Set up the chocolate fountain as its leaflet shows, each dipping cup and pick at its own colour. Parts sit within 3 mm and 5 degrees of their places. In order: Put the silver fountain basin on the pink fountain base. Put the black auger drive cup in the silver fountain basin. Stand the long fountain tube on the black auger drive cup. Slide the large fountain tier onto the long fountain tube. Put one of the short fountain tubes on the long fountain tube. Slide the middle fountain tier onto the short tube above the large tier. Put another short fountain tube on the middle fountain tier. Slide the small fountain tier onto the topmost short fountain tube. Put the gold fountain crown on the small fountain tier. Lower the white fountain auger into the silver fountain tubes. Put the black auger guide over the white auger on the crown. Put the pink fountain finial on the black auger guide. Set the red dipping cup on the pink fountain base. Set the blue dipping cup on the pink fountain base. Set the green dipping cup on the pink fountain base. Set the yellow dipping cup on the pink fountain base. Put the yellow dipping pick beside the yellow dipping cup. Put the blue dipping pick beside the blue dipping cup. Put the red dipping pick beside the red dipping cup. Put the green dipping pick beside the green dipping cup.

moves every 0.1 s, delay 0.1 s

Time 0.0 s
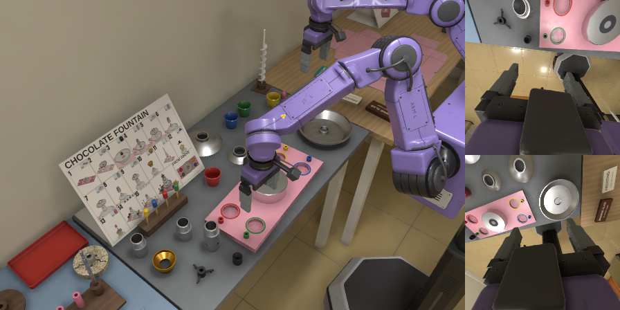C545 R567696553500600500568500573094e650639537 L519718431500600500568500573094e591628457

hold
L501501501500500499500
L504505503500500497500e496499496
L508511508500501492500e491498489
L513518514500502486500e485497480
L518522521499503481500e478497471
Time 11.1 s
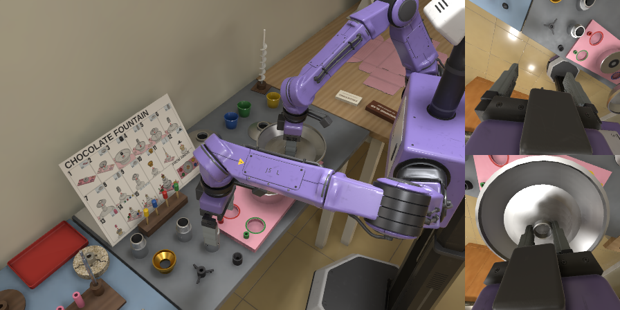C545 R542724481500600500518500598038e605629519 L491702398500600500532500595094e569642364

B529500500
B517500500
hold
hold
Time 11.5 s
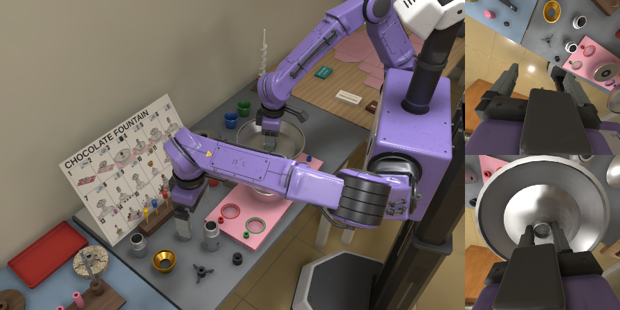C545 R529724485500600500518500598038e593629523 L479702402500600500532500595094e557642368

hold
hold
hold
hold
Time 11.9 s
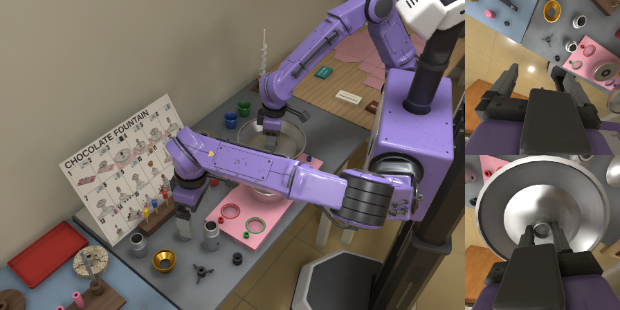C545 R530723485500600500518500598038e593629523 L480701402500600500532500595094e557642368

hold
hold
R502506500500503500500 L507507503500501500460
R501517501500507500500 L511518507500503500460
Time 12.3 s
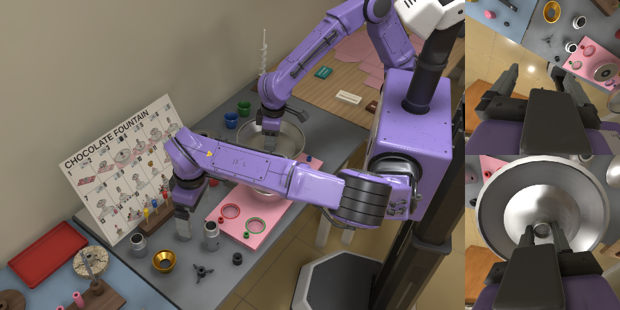C545 R530723485500600500518500598038e593629523 L480702402500600500532500595094e556642368

R501532501500512500500e487509496 L517534512500505500463
R501542501500516500500e483513495 L521545514500506500500
R502548501500518501500e478517496 L524554516500507500500
R503551501500519501500e477520495 L524557517500507500500
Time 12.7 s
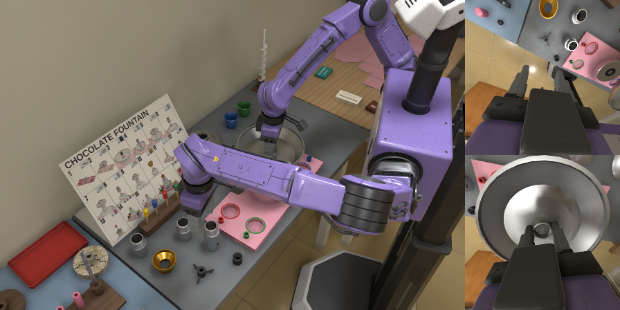C545 R530732485500600500529500596038e590631522 L484711405500600500536500593054e557644366

R503550500500519501500e475522497 L525558517500507500500
R502547501500518500500e476523500 L525559517500507500500
R502537500500514500500e479520502 L525559517500507500500
R501526500500510500500e485515501 L524559517501507500500e486517498
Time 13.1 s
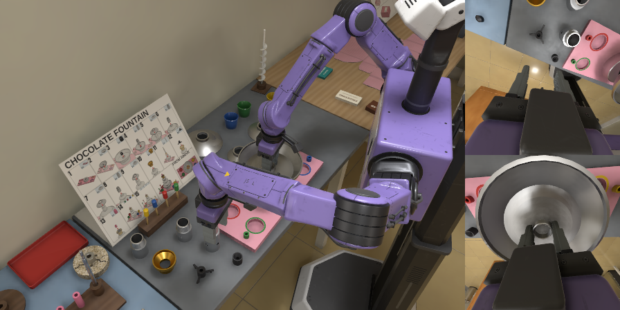C545 R530749486500600500549500587038e582638520 L492730411500600500544500590052e555649362

R501514500500506501500 L524559516501507500500e484517500
L523559515501507500500e481518504
L522558514500507501500e479517508
L519554513500507501500
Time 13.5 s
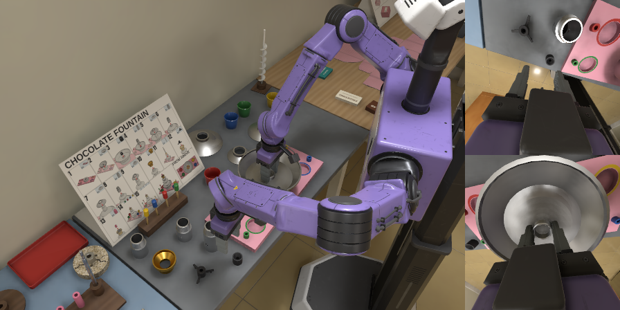C545 R531757486500600500557500582038e578642520 L500750416500600500551500586052e550655363

L514545510500506501500
L509533506
L505519503501502500500
hold
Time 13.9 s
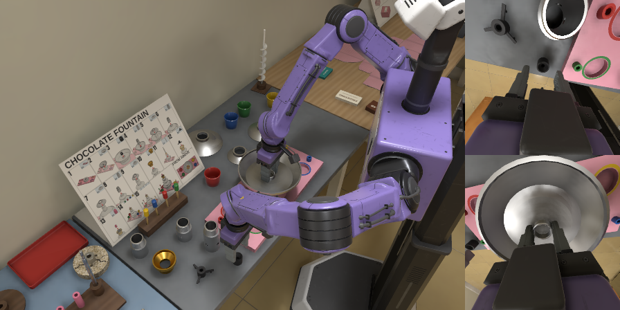C545 R531757486499600501557500582038e578642520 L505767420500600499557501582052e543659367

L501502500
hold
hold
R500502500 L499507500
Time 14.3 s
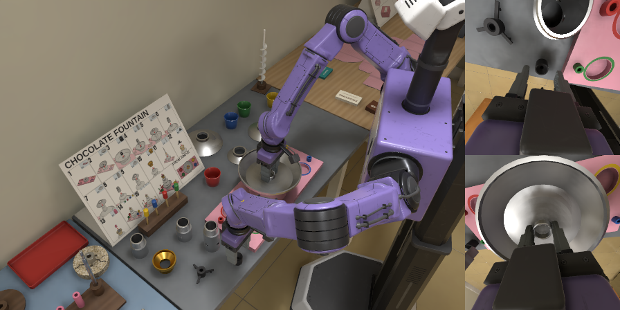C545 R531757486499600501557500582038e578642520 L505769420500600500557500582052e542660367

R500506499e494506504 L499514499
R500509499e492509505 L500518499
R500509500e492509506 L500517500
L500511500
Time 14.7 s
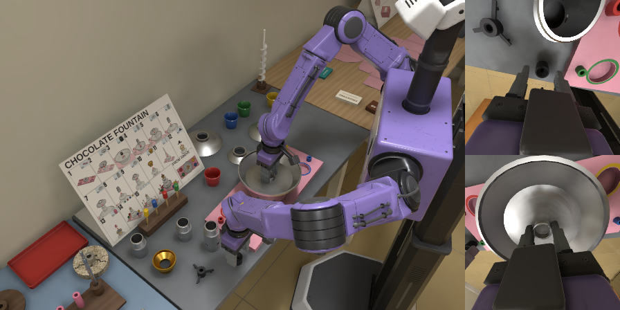C545 R531759485499600501557500582038e577643521 L505772420500600500557500582052e541661368

hold
R501499500
hold
hold
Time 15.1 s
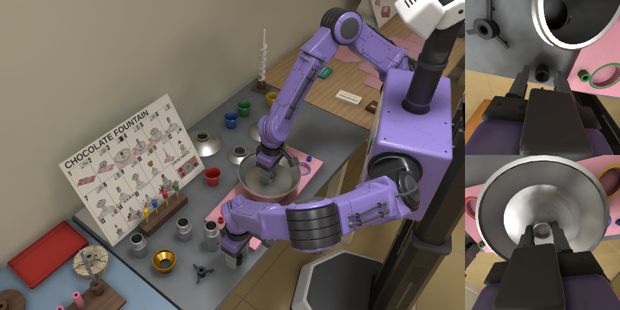C545 R531760486499600501557500582038e576645522 L505775420500600500557500582052e539662369

L500500500500500500460
L501500500500500500460
L501500500500500500462
hold
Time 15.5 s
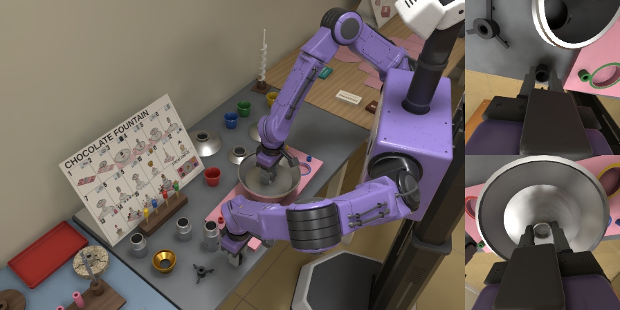C545 R531760486499600501557500582038e576645522 L505775420500600500557500582028e539662369

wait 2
R500500500500500500520 L500487502e505497496
L502473505e510490494
L506458517e512481499
R501499500 L512452530e509474509
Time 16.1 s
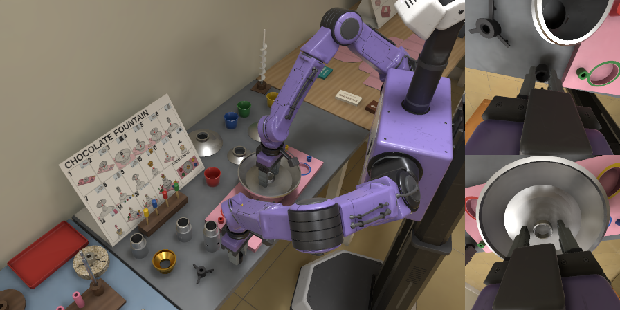C545 R530760486499600501557500582058e576645522 L505772420500600500557500582028e541661368

R501489501 L517452543e504470520
R501476504 L521455552e500470529
R500464516 L523460557e498471535
R500459531 L525464559e497473540
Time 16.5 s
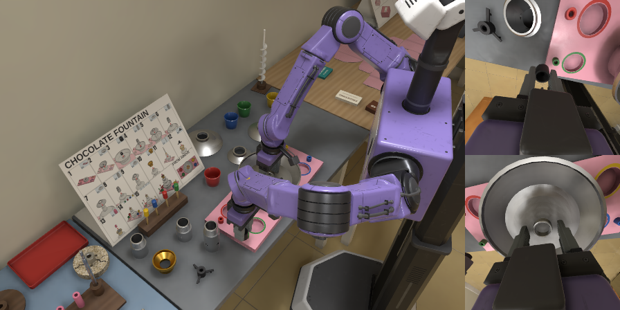C545 R531758486499600501557500582058e577643523 L510756432500600500557500582028e543652373

R501462548 L526467561e497476543
R501469560 L526469563e498478545
R502476566 L526472565e499481548
R501481569500500499500 L526475566e499484550
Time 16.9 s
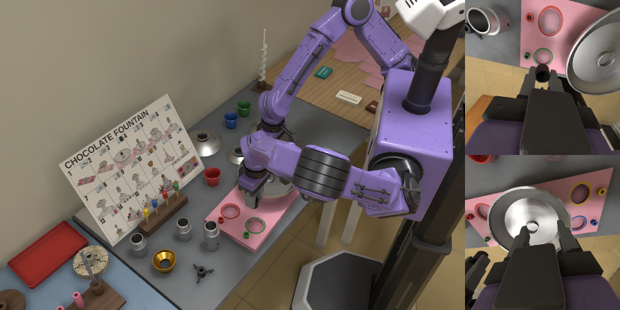C545 R531745499499600500557500582058e584636534 L518745452499600500557501582028e542643387

R501485570 L526483566e499489554
R501487570 L526493565e498494557
R501489570 L523514556e494504557
R501491570 L518533545e490512553
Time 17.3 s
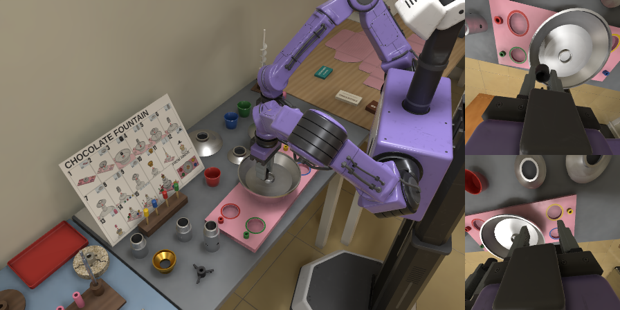C545 R531739521499600500557500582058e592634550 L526738473500600499557501582028e542638404

R501494569 L511541528e488517541
R501498565 L505537514e490516527
R501503552 L502524505e494510514
R501508536 Le497505506
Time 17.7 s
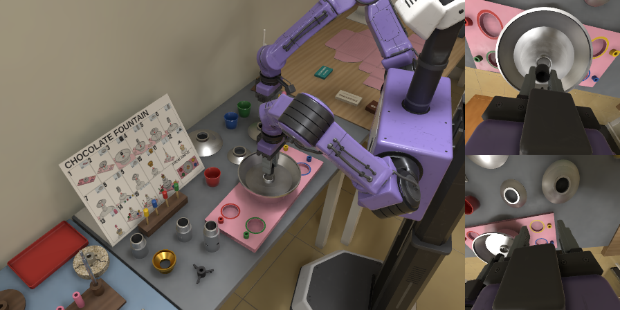C545 R531737544500600500557501582058e599636562 L530749485500600499557501582028e539642419

R501508520
hold
hold
hold
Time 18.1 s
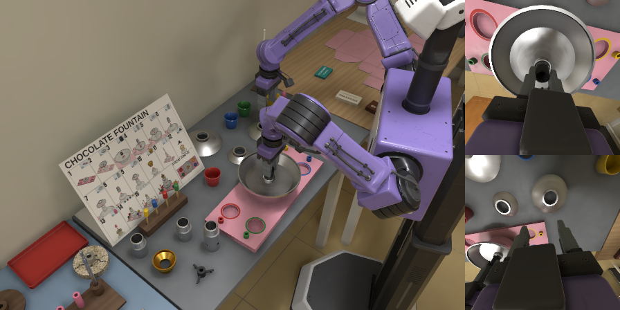C545 R531739554500600500557500582058e600638567 L531752485500600500557500582028e538644421

hold
L500504500
L500509500
L499514500
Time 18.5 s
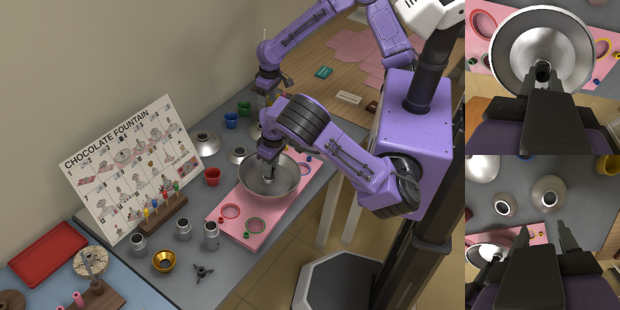C545 R531739554500600500557500582058e600638566 L531753485500600500557500582028e538644421

L499515500
L500511500
hold
hold
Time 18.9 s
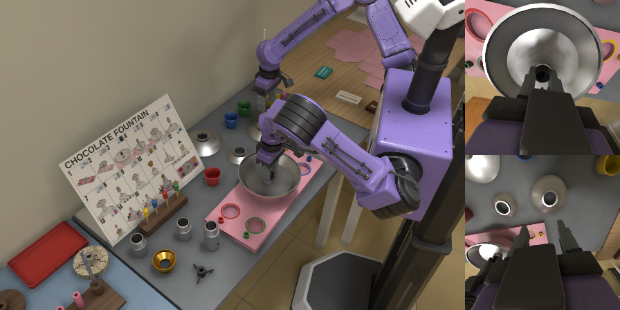C545 R531739554500600500557500582058e600638566 L531757485500600500557500582028e537646423

hold
L500500500500500500522
hold
hold
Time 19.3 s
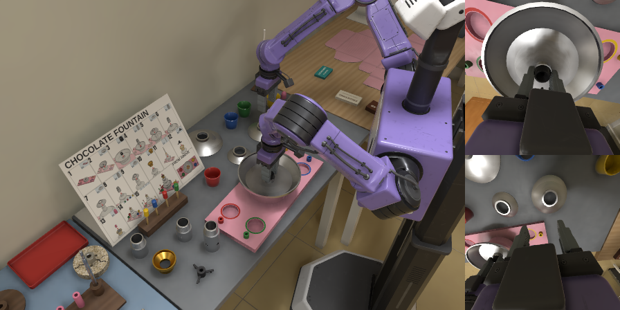C545 R531739554500600500557500582058e600638566 L531757485500600500557500582048e537646424

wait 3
L500498500
L499488499
L497476497e504491485
L488467487e504489471
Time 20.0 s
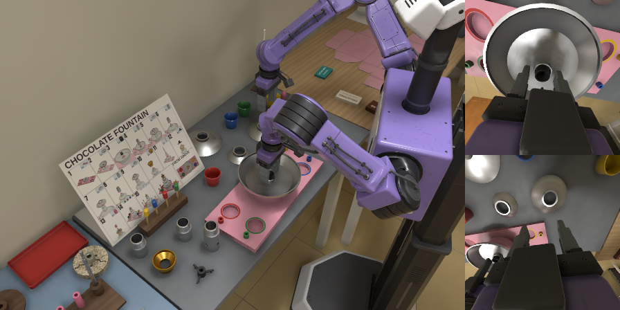C545 R531739554500600500557500582058e600638566 L530755485500600500557500582050e537645423

L478466474500500500512e503490459
L467473460e501495452
L460482452e499501450
L456490449499500500500e498507451
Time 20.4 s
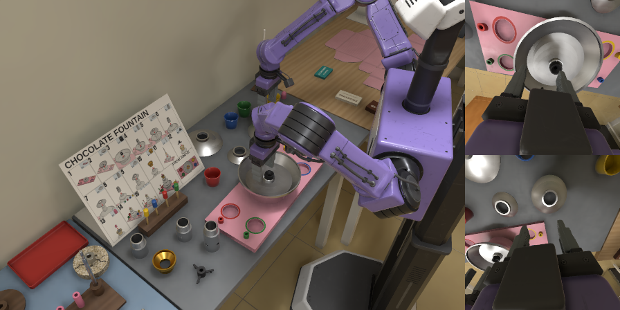C545 R531739554500600500557500582058e600638566 L523745477500600501557500582062e538642411

L454496447
L454499447
L454501447
L454504447e499517463
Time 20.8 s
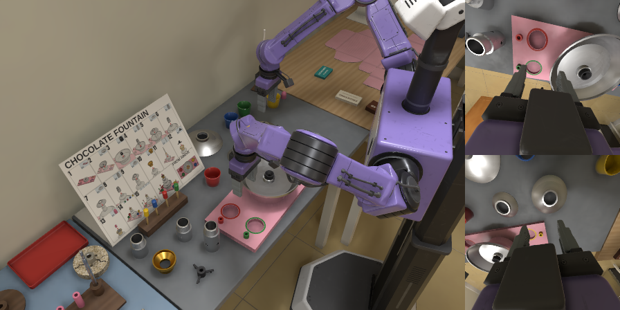C545 R531739554500600500557500582058e600638566 L508743460500600500557500582062e538645395

L454506447e499519465
L456509448e498521469
L459511452
L468514462
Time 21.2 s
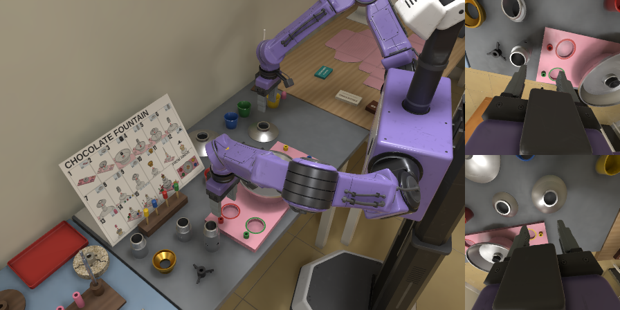C545 R531739554500600500557500582058e600638566 L493745442500600500558500582062e538651383

L478515474
L488511486
L495506494
hold
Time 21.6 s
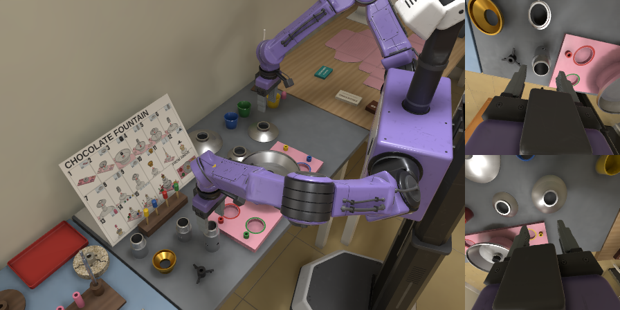C545 R531739554500600500557500582058e600638566 L486749434500600500557500582062e537655379

hold
hold
L499510500
L499520500
L500527500
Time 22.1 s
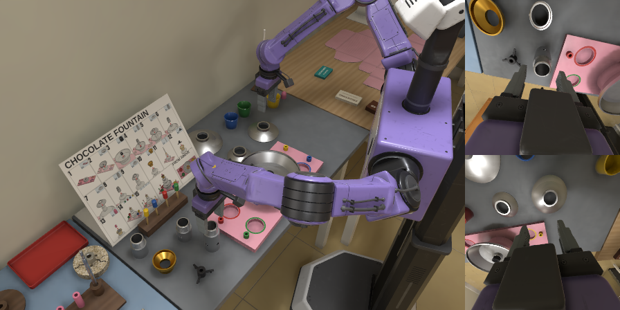C545 R531739554500600500557500582058e600638566 L486750433500600500557500582062e536656379

L500525500e492512503
L500517500
hold
hold
